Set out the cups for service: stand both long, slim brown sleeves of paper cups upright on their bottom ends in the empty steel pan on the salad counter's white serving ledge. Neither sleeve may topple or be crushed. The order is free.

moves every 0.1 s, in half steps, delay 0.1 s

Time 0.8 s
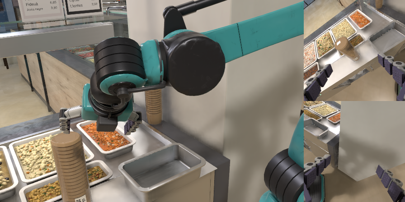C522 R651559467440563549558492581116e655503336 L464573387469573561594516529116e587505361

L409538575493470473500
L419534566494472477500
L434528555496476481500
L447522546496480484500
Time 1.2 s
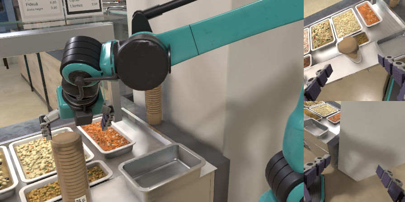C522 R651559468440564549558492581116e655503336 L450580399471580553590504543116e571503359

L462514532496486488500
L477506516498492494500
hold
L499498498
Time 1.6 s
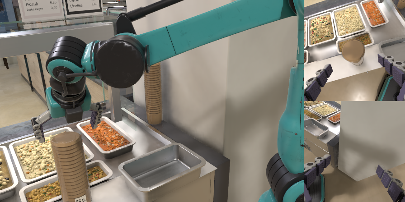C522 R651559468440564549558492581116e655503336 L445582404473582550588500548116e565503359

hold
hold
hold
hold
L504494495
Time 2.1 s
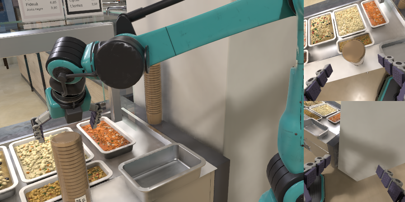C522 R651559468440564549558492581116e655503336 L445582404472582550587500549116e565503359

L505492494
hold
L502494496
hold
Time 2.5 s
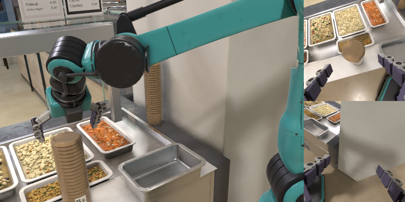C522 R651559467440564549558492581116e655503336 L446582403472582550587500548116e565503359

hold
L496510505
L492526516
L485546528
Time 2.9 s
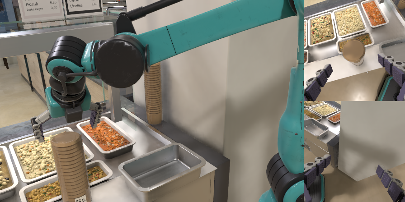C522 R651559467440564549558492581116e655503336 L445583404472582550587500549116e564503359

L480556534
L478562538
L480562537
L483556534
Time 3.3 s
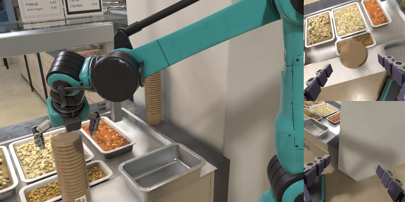C522 R651559468440564549558492581116e655503336 L442592410472582550587500549116e556504361

L484548529
L488538524
L490530517
L495516511
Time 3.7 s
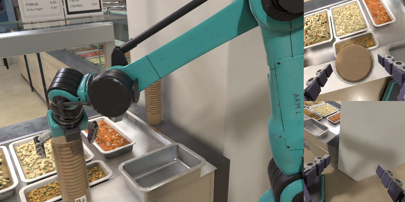C522 R651559468440564549558492581116e655503336 L439601415472582550587500548116e549506363

hold
hold
hold
L502498496500500500461
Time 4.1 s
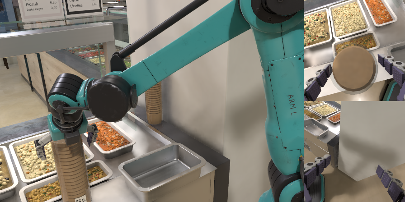C522 R651559467440564549558492581116e655503336 L438602416472582550587500549116e548506363

hold
hold
hold
hold
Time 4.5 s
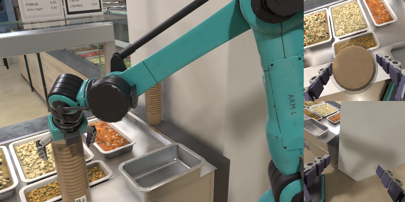C522 R651559468440564549558492581116e655503336 L438603416472582550587500549088e548506363

L500496497
L502494499
L502482499
L502466499
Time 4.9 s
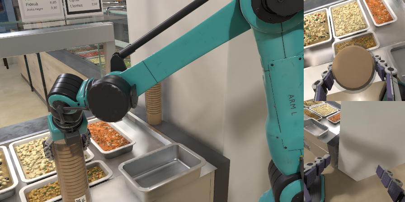C522 R651559468440564549558492581116e655503336 L438603416473582550587500549080e548506363

L502444496
L503424498
L507402500
L519390506500502500500
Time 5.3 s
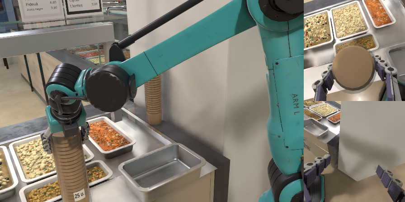C522 R651559468440564549558492581116e655503336 L438594416473582549587500549080e553505362

L547404521501510502500
L573428533501516502500
L589458542503520500500
L589478542502520499500
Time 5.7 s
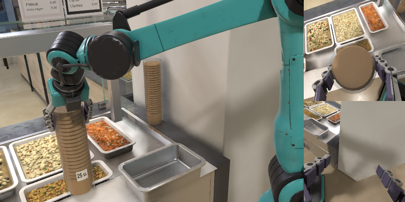C522 R651559467440564549558492581116e655503336 L445580420475583551590500544080e563503360

L580490536502518499500
L565496529500516500500
L544496517
L526496509
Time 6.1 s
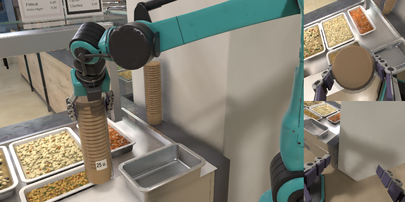C522 R651559468440564549558492581116e655503336 L458579426480582553594500535080e569503359

hold
hold
hold
L519496506502506499500
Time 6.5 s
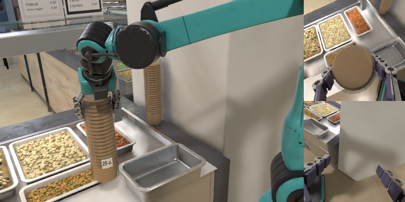C522 R651559468440564549558492581116e655503336 L460579427481582553594500534080e570503359

L539494516502510499500
L564494528500514500500
R503496498 L582494535501518502500
L599494545501522502500
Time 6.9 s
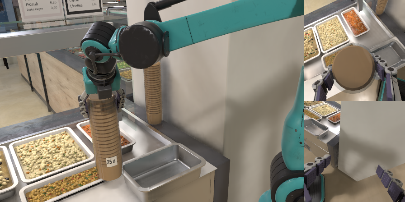C522 R651559468440564549558492581116e655503336 L466579430484582554596500529080e574503357

L609498549502524499500
L613506551502526499500
L608520548502526499500
L583546536502520499500
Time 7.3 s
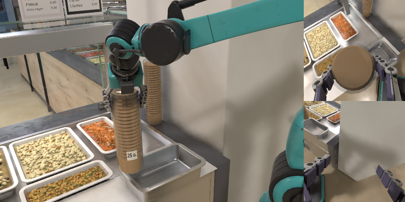C522 R651559468440564549558492581116e655503336 L483580439491582556599500516080e580504353

L555568522
L527578510
L511576502
L504564499
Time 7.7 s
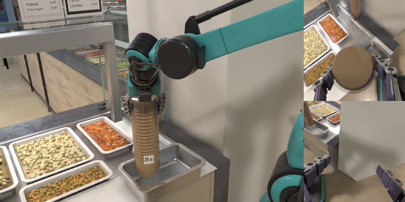C522 R651559468440564549558492581116e655503336 L492590443495582557600500509080e578504353

L503554498
L502540496
L502528496
L500516497
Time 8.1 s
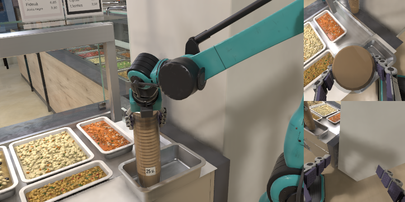C522 R651559468440564549558492581116e655503336 L492600443495582558600500509080e574503356

hold
hold
hold
L500496497500500500514
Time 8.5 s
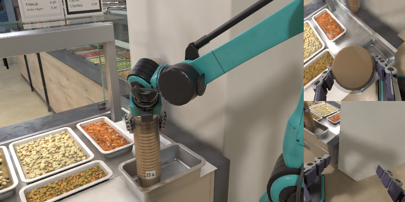C522 R651559468440564549558492581116e655503336 L492601443495582557600500509080e573503356

hold
L500494497
L502492496
L502484489
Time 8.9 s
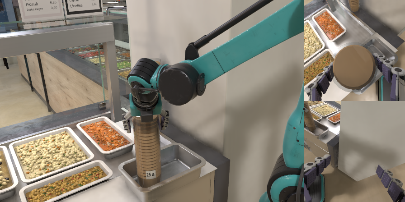C522 R651559468440564549558492581116e655503336 L492601443495582557600500509094e573503356

L504474478
L504456465
L506436454
L507414458
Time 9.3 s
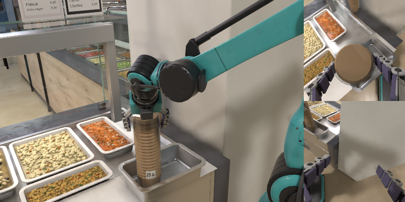C522 R651559468440564549558492581116e655503336 L492597440495582557600499509094e579504353

L510400476503500500500
L510414527506500501500
L511438581508502501500
L509462622511502502500
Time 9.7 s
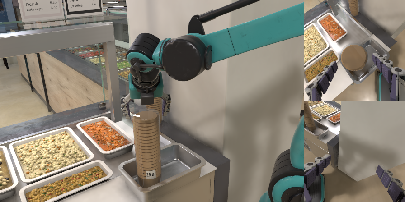C522 R651559467440564549558492581116e655503336 L493583438495581558600500509094e584505350

L509474639511502502500
L510478643513500501500
L510480643513500501500
L510480643513502501500
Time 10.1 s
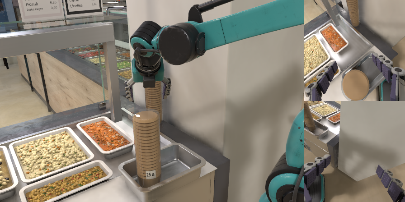C522 R651559468440564549558492581116e655503336 L494579460495578562600500508094e575503354

L511482645513502501500
L511482645513502501500
L511482645513500501500
L510480643511500502500
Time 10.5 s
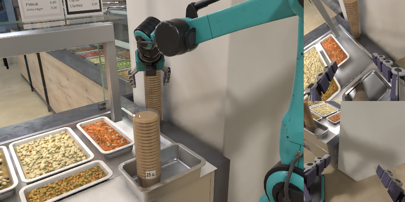C522 R651559468440564549558492581116e655503336 L496577484495574567600500508094e565503364

L508480645511500502500
L509480646511502502500
L511482645513502501500
L510482638513502501500
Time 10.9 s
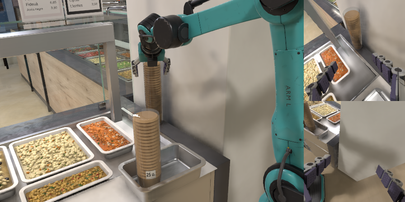C522 R651559468440564549558492581116e655503336 L497574508495571570600500507094e557506378

L511482628511500502500
L509484615510500500500
L508486600508500501500
L506488584508500501500
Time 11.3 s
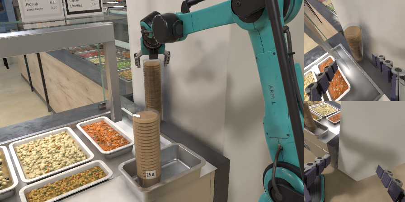C522 R651559468440564549558492581116e655503336 L498572528495567574600500507094e552511390

L506488567
L506490543506500501500
hold
L502494506
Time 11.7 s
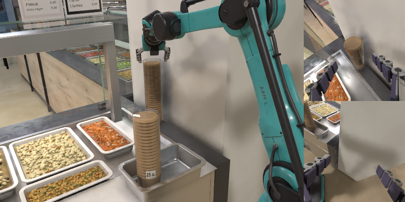C522 R651559468440564549558492581116e655503336 L498571539495565576600500507094e550514396

hold
hold
hold
L502508513500498500500
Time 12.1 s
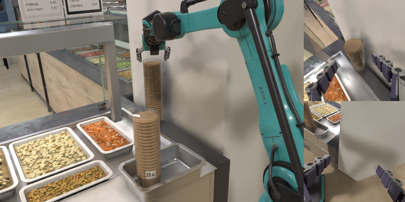C522 R651559468440564549558492581116e655503336 L498571540495565576600500507094e550514397

L503520528502496499500
L503532545502494499500
L501540553
L501542556500500500500
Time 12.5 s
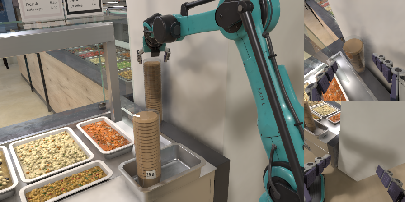C522 R651559468440564549558492581116e655503336 L498575545493564576600500509094e549517402

L497542554501510502500
L496542552501520502500
L496542552500528500500
L497540551500530500500
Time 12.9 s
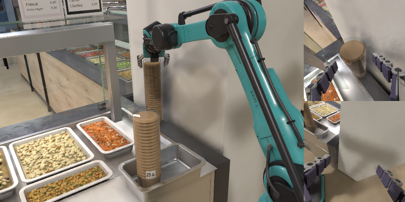C522 R651559468440564549558492581116e655503336 L498582554498564577600500503094e544525411

L499538547502528499500
L502530538502524499500
L504522526502520499500
L503510515
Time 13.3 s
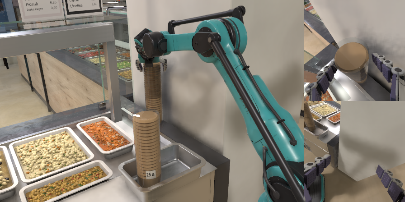C522 R651559468440564549558492581116e655503336 L497589562510564576599500488094e539535419

hold
hold
hold
hold
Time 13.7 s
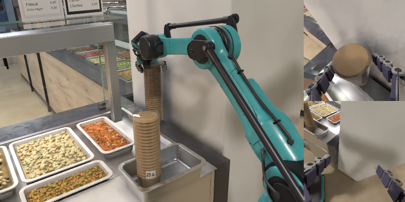C522 R651559468440564549558492581116e655503336 L498590563513564576599500484094e538536420

hold
L502496499
hold
L502494499
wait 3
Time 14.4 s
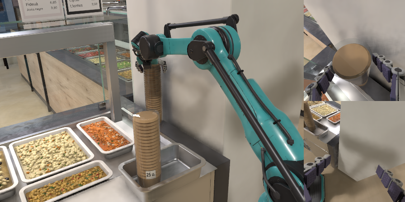C522 R651559468440564549558492581116e655503336 L497590564513564576599499484094e538537420

L503496498501500502483
hold
hold
L500494497500500500500
